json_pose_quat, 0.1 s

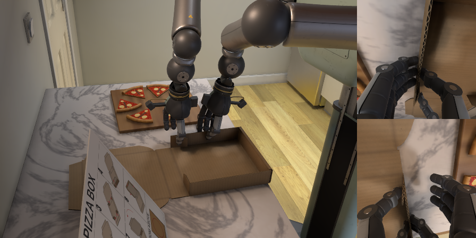R 502 -139 45, -2 -18 -98, -8 -98 18, 51, tips 0 -36 146, 23 33 147, 0 33 146, -23 33 146. L 406 -114 37, 26 -2 -97, 9 100 0, 0, tips 0 11 144, 23 -4 146, 0 -4 146, -23 -5 146. Base. Camera 821 768 667, -29 -81 -51, -94 33 1
{"right": {"position": [0.502, -0.139, 0.045], "rotation": [0.090, 0.995, -0.042, -0.005], "gripper": 0.051, "thumb": [0.000, -0.036, 0.146], "index": [0.023, 0.033, 0.147], "middle": [0.000, 0.033, 0.146], "ring": [-0.023, 0.033, 0.146]}, "left": {"position": [0.406, -0.114, 0.037], "rotation": [0.129, 0.043, 0.991, -0.004], "gripper": 0.000, "thumb": [0.000, 0.011, 0.144], "index": [0.023, -0.004, 0.146], "middle": [0.000, -0.004, 0.146], "ring": [-0.023, -0.005, 0.146]}, "base": [0.000, 0.000, 0.000]}

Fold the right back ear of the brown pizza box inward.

{"right": {"position": [0.500, -0.145, 0.045], "rotation": [0.091, 0.995, -0.043, -0.006], "gripper": 0.050, "thumb": [0.000, -0.035, 0.145], "ring": [-0.023, 0.033, 0.147]}, "left": {"position": [0.407, -0.113, 0.037], "thumb": [0.000, -0.001, 0.138], "index": [0.023, 0.001, 0.143], "middle": [0.000, 0.003, 0.143], "ring": [-0.023, 0.001, 0.143]}}
